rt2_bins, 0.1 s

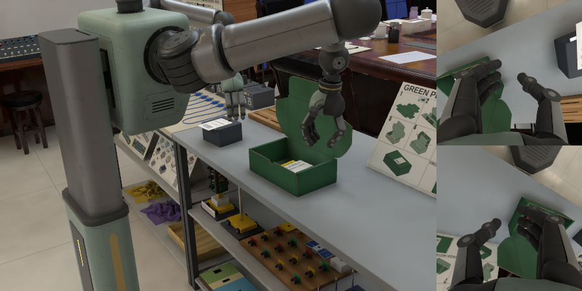R 475 -223 206, -3 13 -99, -44 89 13, 28, tips 0 -24 145, 23 23 146, 0 22 147, -23 22 146. L 478 213 170, -3 -13 -99, 45 88 -13, 28, tips 0 24 145, 23 -22 147, 0 -22 146, -23 -22 147. Base. Camera -419 -1166 738, 47 79 -38, 84 -53 -7

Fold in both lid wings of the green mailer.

0 138 126 127 126 126 148 199 128 128 128 128 128 128 128 128 128 128 128 128 137 128 130 131 126 109 196 128 128 128 128 128 128 128 128 128 128 128 128 128 128 128
